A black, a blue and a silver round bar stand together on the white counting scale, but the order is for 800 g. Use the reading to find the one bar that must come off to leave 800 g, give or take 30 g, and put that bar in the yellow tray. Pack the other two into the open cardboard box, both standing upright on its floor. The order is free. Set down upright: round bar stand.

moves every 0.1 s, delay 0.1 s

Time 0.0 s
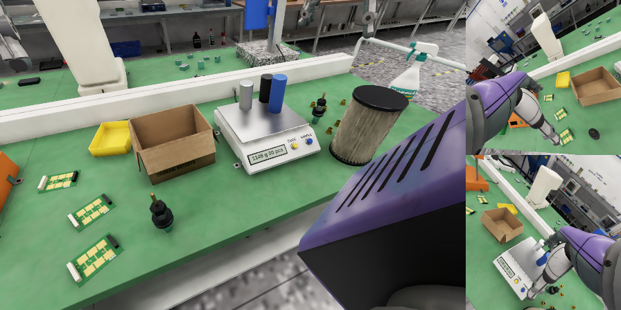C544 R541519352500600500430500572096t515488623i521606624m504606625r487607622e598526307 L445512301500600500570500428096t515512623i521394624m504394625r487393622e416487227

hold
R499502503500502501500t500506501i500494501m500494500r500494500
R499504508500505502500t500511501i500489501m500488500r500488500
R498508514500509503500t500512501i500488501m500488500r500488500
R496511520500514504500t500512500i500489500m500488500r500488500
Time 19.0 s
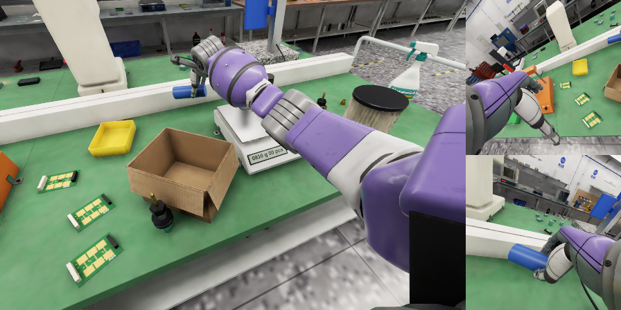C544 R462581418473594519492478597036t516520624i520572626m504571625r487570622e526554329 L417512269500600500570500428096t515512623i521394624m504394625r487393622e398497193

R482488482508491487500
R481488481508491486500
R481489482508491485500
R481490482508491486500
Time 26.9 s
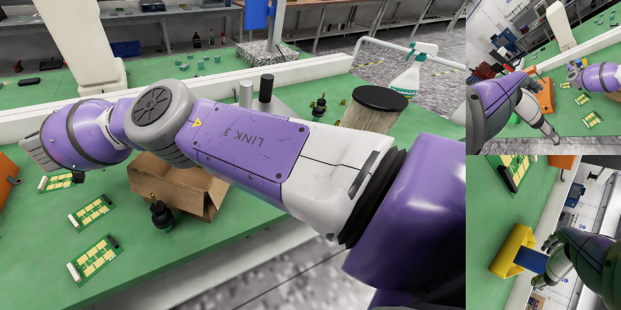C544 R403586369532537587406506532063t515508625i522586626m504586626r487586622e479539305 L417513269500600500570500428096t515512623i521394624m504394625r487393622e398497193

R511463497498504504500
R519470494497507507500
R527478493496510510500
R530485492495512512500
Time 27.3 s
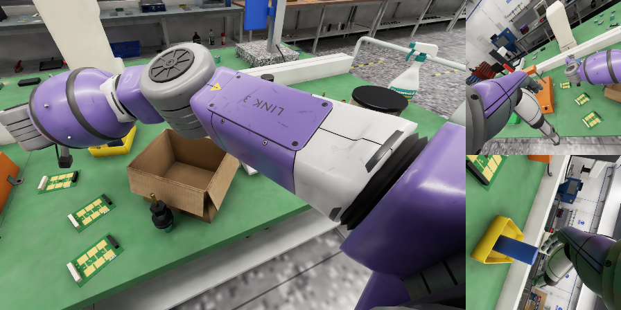C544 R407572368534541585407501537063t515508625i522586626m504586626r487586622e484530312 L417513269500600500570500428096t515512623i521394624m504394625r487393622e398497193

R529489493494513513500
R528491493494514513500
R527493493494514513500
R525494493494513512500e516494510
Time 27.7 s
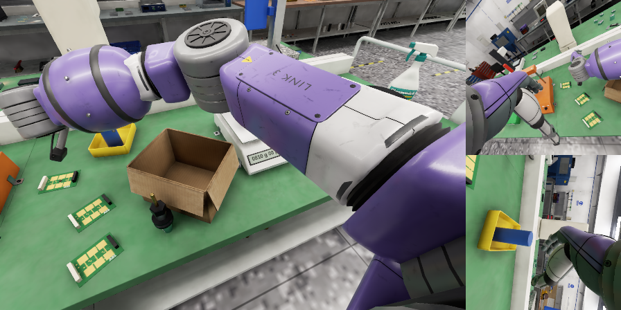C544 R420567364540555573417488555063t515508625i522586626m504586626r487586622e495525321 L417513269500600500570500428096t515512623i521394624m504394625r487393622e398497193

R525494494494513513500e517494510
R524495494494513512500e514493508
R523496495494514513500e516495508
R523496494494513513500e516496508
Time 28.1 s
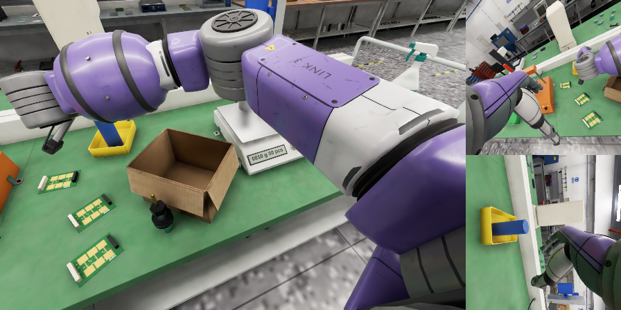C544 R429565362541567562429480568063t515508625i522586626m504586626r487586622e501523324 L417513269500600500570500428096t515512623i521394624m504394625r487393622e398497193

R523497495494513512500e517499508
R523496495495513512500e515500507
R523498495494513512500e516501507
R522498495494513513500
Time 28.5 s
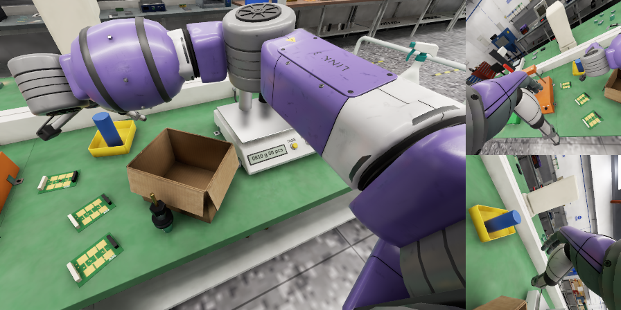C544 R438564359537579549448474581063t515508625i522586626m504586626r487586622e508522327 L417512269500600500570500428096t515512623i521394624m504394625r487393622e398497193

R523499495494513513500
R523499494494513512500
R523499495494513512500
R524499495494513512500
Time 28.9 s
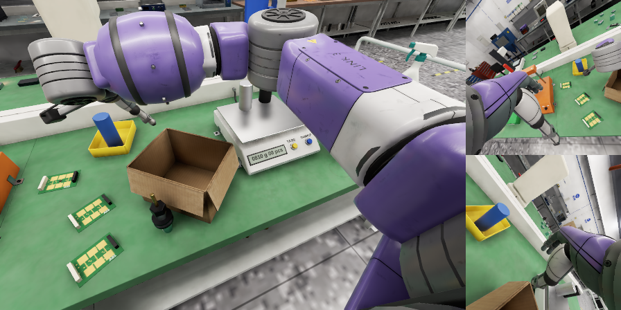C544 R447564356529589536468474591063t515508625i522586626m504586626r487586622e516523330 L417513269500600500570500428096t515512623i521394624m504394625r487393622e398497193

R524500495495513513500e522501505
R524501494495513512500e522496504
R525501494494513512500e526494504
R526502494494512512500e526494503
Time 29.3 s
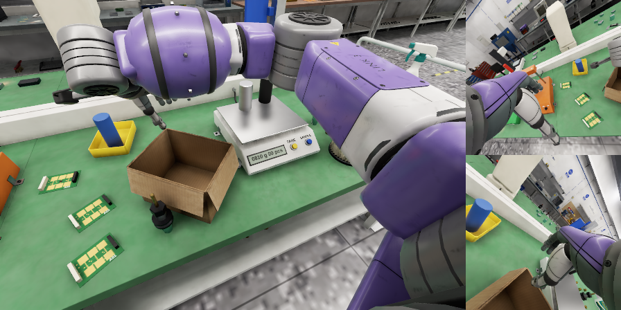C544 R457564353518595524490477597063t515508625i522586626m504586626r487586622e525524333 L417513269500600500570500428096t515512623i521394624m504394625r487393622e398497193

R526501494494512513500e528494502
R527502493494513513500e530495501
R529503492494513512500e533495500
R531504492494513512500e534495498
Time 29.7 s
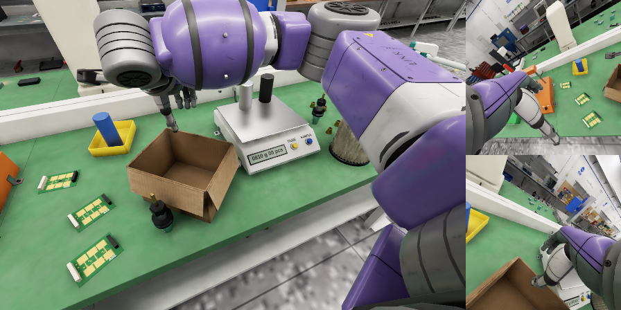C544 R467564350503599514511486598063t515508625i522586626m504586626r487586622e537522334 L417513269500600500570500428096t515512623i521394624m504394625r487393622e398497193

R532504491494512512500
R530504491495511511500
R524504494496508508500
R515502496498505504500
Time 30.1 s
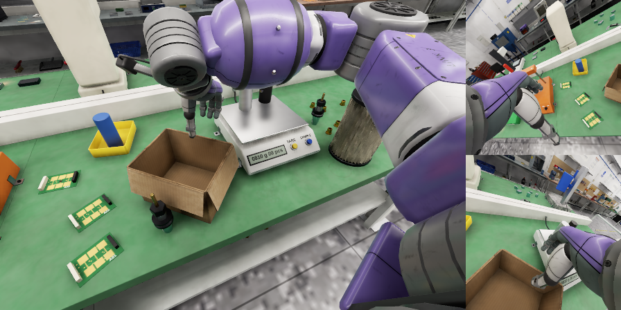C544 R479566346487599507530497595063t515508625i522586626m504586626r487586622e552522333 L417513269500600500570500428096t515512623i521394624m504394625r487393622e398497193

R507501498499502501500
hold
hold
R499504500t500502500m500498500r500499500
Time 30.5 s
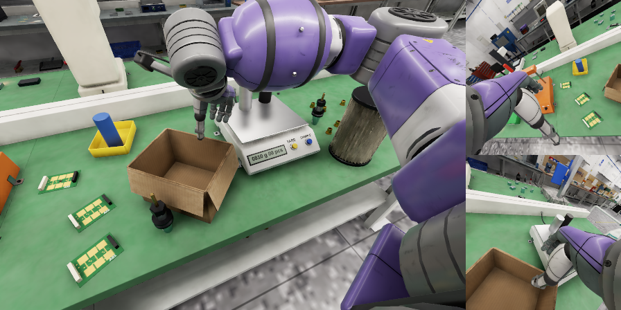C544 R483567345484598506534500594063t515508625i522586626m504586626r487586622e557523332 L417513269500600500570500428096t515512623i521394624m504394625r487393622e398497193

R499508500t500508500i499495500m500492500r500493500
R499515500t500512500i499490500m500488500r500488500
R500521501t500511500i500490500m500488500r500488500
R500524501t500503500i500495500m500494500r500495500
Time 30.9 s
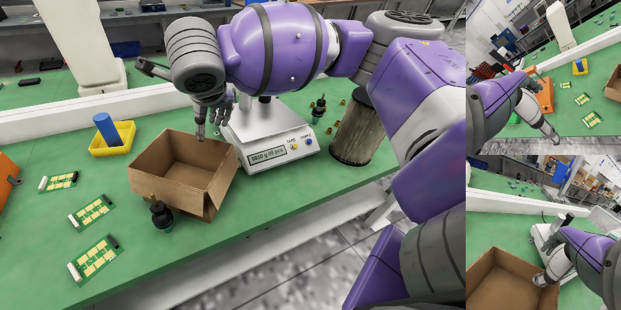C544 R483570345484599506534500594050t515515625i521581626m504578626r487580622e556524332 L417513269500600500570500428096t515512623i521394624m504394625r487393622e398497193

R500524500t500503500i500494500m500497500r500497499
R499518500t500500499i500497499m500499499e501504501
R499512500t501509499i500493499m500497499e501501501
R500505500t500502500i500499500m500500499r500499500
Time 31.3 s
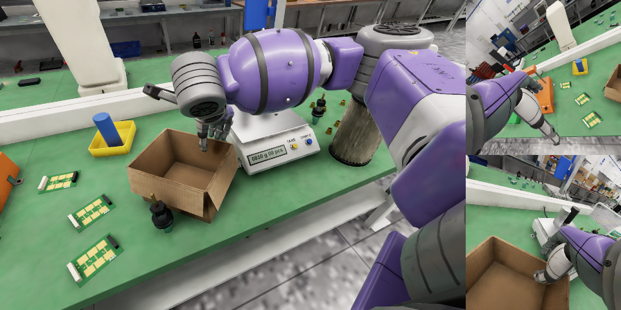C544 R483579345484599506534500594037t515520624i521572626m504571626r487573621e556528332 L417513269500600500570500428096t515512623i521394624m504394625r487393622e398497193

Rt500505500i500496500m500499500
Rt500498500i500502500m500501500
R500500500
Rt500501500i500497500m500498500r500498500
Rt500504500m500496500r500496500
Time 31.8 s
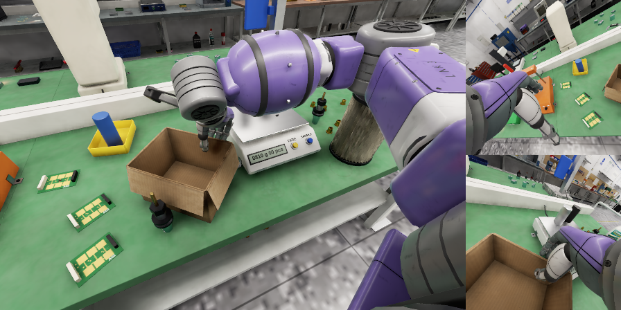C544 R483580345484599506534500594033t515523624i521571625m504571625r487572621e556527332 L417512269500600500570500428096t515512623i521394624m504394625r487393622e398497193

Ri500495500r500496500
Rt500504500i500495500m500496500r500496500
Rt500503500i500495500m500496500r500496500
Rt500503500i500495500m500496500r500496500
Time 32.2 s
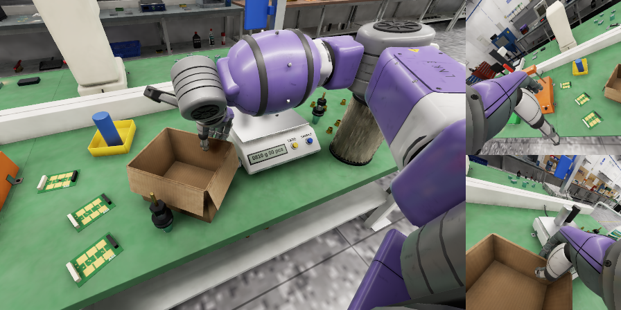C544 R483580345484599506534500594024t515527624i521565625m504567625r487567621e556527332 L417512269500600500570500428096t515512623i521394624m504394625r487393622e398497193

Rt500503500i500495500m500496500r500496500
Rt500503500i500495500m500496500r500496500
Rt500503500i500495500m500496500r500496500
Rt499503500i500494499m500496500r500496500
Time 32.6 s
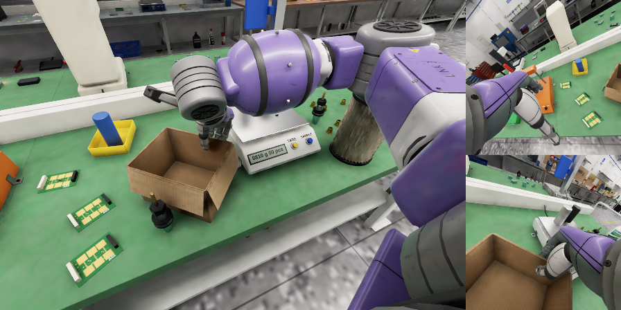C544 R483580345484599506534500594014t516531624i521559626m504561625r487562621e556527332 L417512269500600500570500428096t515512623i521394624m504394625r487393622e398497193

Rt499504500i500494499m500496500r500496500
Rt500499500i500499500m500496500r500496500
Rm500496500r500495500
Rm500495500r500495500
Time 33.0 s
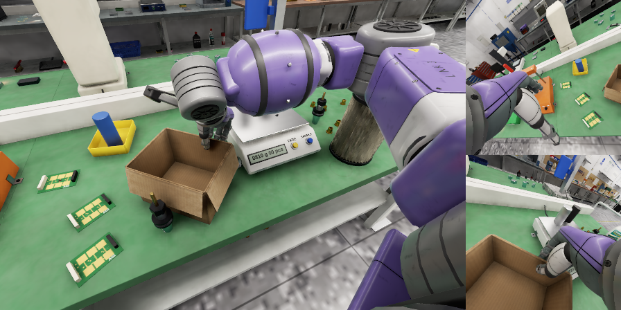C544 R483580345484599506534500594008t515532625i521555626m504556625r487557621e556527332 L417512269500600500570500428096t515512623i521394624m504394625r487393622e398497193

Rm500495500r500495500
Rt500505499i500497499m500501500r500495500
Rt501511497i500495498m500501499r500497500
Rt501515496i499493498m500500499
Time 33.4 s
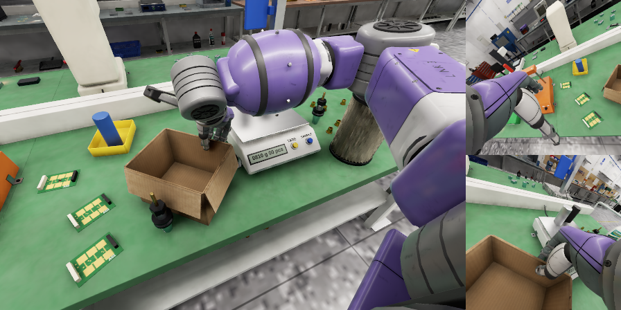C544 R483580345484599506534500594009t515530625i521554625m504553626r487552622e556527332 L417512269500600500570500428096t515512623i521394624m504394625r487393622e398497193

R500500500500499501500m500498499r501498499
R499500502500498501500t500512497r501497499
R497499505500497500500i500493497
R493499510500494500500r500498499
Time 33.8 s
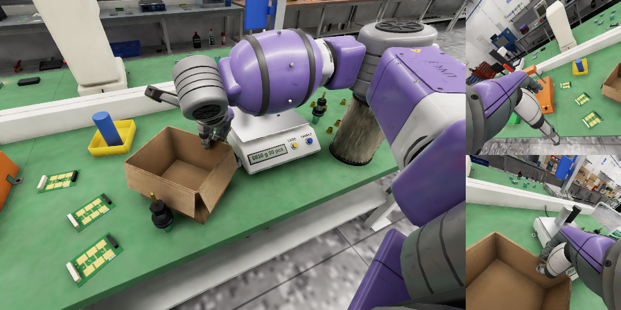C544 R483580346483598505532500595006t516533624i520554626m504554625r487551622e557527332 L417512269500600500570500428096t515512623i521394624m504394625r487393622e398497193

R489499515500491500500
R486500520500488500500
R484500522500486501500
R482500523500485501500
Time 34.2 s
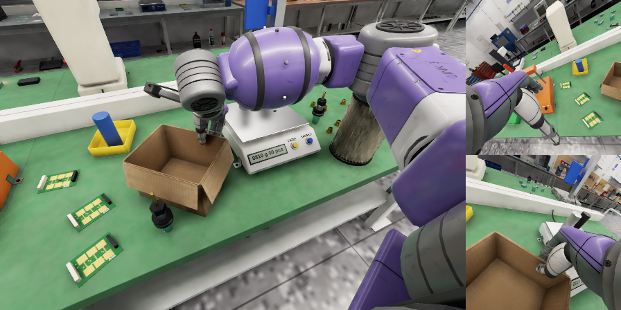C544 R479579351483599503521500598006t516533624i521553625m504554625r487551622e557527332 L417512269500600500570500428096t515512623i521394624m504394625r487393622e398497193

R482499523500485501500e498497500
R481499523501485500500
R482499522501485500500
R481500522500485500500
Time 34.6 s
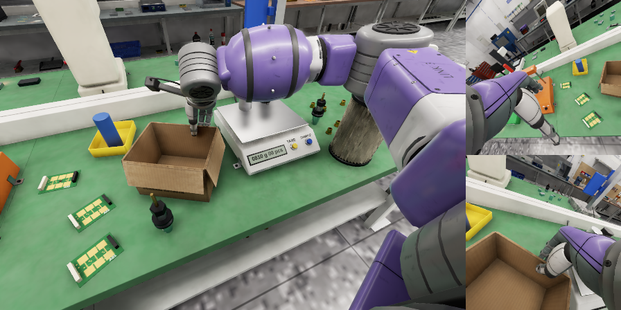C544 R471580361483598500500500600006t516533624i521553625m504554625r487551622e556528332 L417513269500600500570500428096t515512623i521394624m504394625r487393622e398497193

R481500522500485501500
R481500521500485501500
R481500520500485501500
R480499519500486501500e484498503
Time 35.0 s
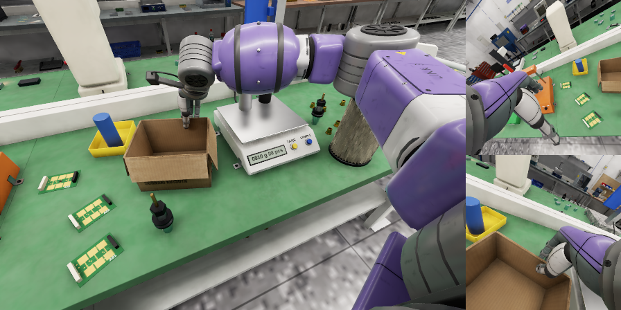C544 R464581369483598496479501598006t516533624i521554625m504554625r487551622e552528333 L417513269500600500570500428096t515512623i521394624m504394625r487393622e398497193

R481499518501486500500
R483499516501487500500
R486499512500490501500
R491500508500493501500
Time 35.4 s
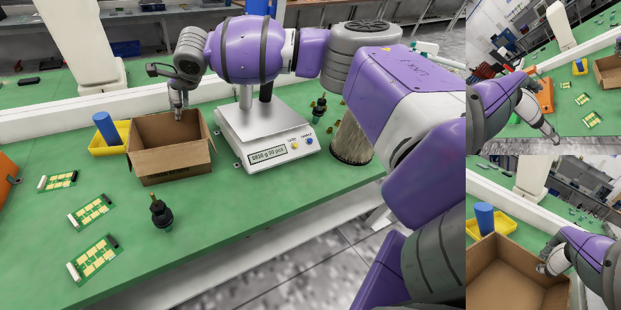C544 R456579376484598493459500591006t516533624i521554625m504554625r487551622e546527334 L417512269500600500570500428096t515512623i521394624m504394625r487393622e398497193

R495500505500496500500
R498500503500498500500
hold
hold
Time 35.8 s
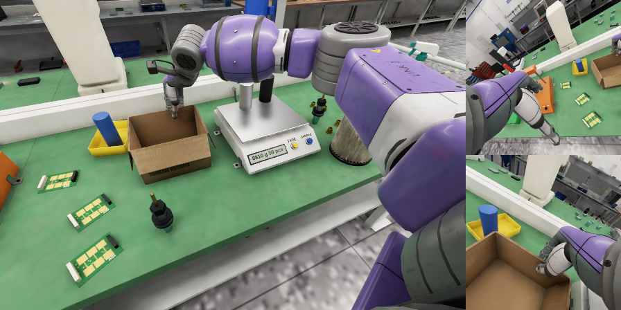C544 R453579379484598491453500588006t516533624i521554625m504554625r487551622e543528334 L417512269500600500570500428096t515512623i521394624m504394625r487393622e398497193

Rt499509497i500495498
Rt500503499i500498499m500499500r500499500
Rt500499500i500501500m500501500r500501500
Rt500499500i500501500m500502500r500502500
Rt500499500i500502500m500503500r500503500
Rt500498500i500502500m500503500r500503500
Rt500495500i500507500m500507500r500507500
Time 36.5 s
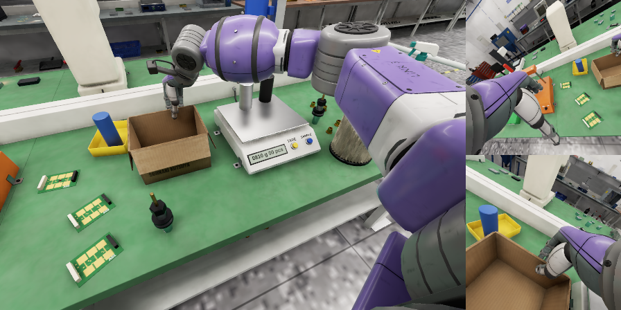C544 R453579379484598491453500588010t516531625i521556625m504555625r487553622e543528334 L417512269500600500570500428096t515512623i521394624m504394625r487393622e398497193

Rt500490500i500513500m500513500r500517500
Rt500486500i500517500m500516500r500520500
Rt500484500i500518500m500517500r500521500
Rt500483500i500518500m500518500r501514500
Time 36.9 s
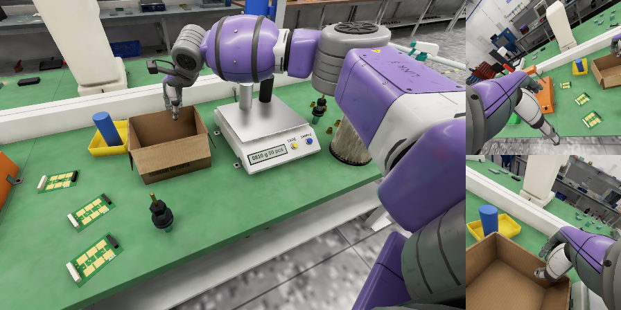C544 R453579379484598491453500588032t516521625i521568625m504568625r487569622e543528334 L417512269500600500570500428096t515512623i521394624m504394625r487393622e398497193

Ri500513500m500514501r501513500
Rt500495500m500508500
hold
hold
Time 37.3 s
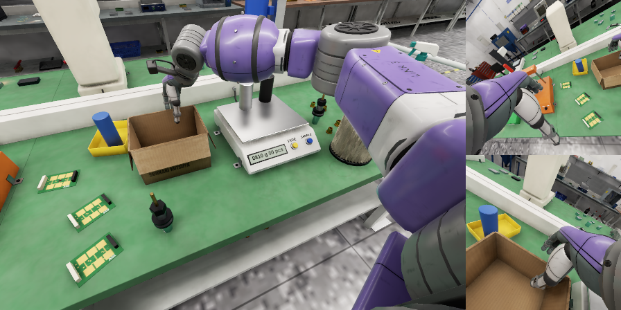C544 R453579379484598491453500588066t515505625i521586625m504587625r488587622e543528334 L417512269500600500570500428096t515512623i521394624m504394625r487393622e398497193

hold
R500498500
R500494500
R501487500
R507478502501500499500
